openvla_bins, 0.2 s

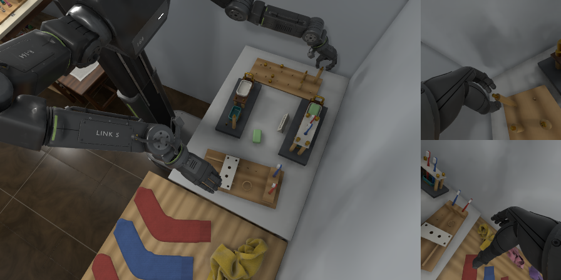R -20 94 662, 8 39 92, 88 40 -24, 81, tips 13 -10 103, 18 89 104, 3 90 105, -11 90 102, -24 88 86. L 492 -320 1028, 7 39 92, -98 -13 13, 26, tips 12 -20 105, 20 -59 105, 5 -59 106, -9 -34 55, -18 -33 50. Base. Camera 978, -8 -39 -92

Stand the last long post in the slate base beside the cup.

128 128 128 128 128 128 255 128 128 128 128 128 128 128 128 128 128 128 128 128 128 128 129 131 136 128 128 128 84 128 128 128 128 128 128 128 128 128 128 128 128 128 128 128 128 128 128
